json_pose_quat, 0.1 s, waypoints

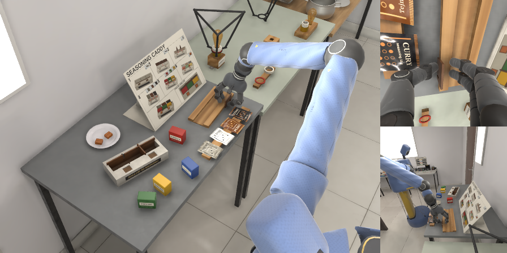R 307 -1056 31, 27 -10 -96, 90 -33 29, 24, tips 0 -23 175, 15 23 176, -15 24 176. Base. Camera 217 375 1333, 12 -68 -72, -98 -18 0
{"arm": {"position": [0.307, -1.056, 0.031], "rotation": [0.122, 0.810, 0.567, 0.082], "gripper": 0.024, "thumb": [0.000, -0.023, 0.175], "index": [0.015, 0.023, 0.176], "middle": [-0.015, 0.024, 0.176]}, "base": [0.000, 0.000, 0.000]}

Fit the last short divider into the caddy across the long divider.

{"arm": {"position": [0.305, -1.055, 0.033], "rotation": [0.119, 0.811, 0.567, 0.081], "gripper": 0.016, "thumb": [0.000, -0.018, 0.174], "index": [0.015, 0.018, 0.176], "middle": [-0.015, 0.019, 0.176]}}
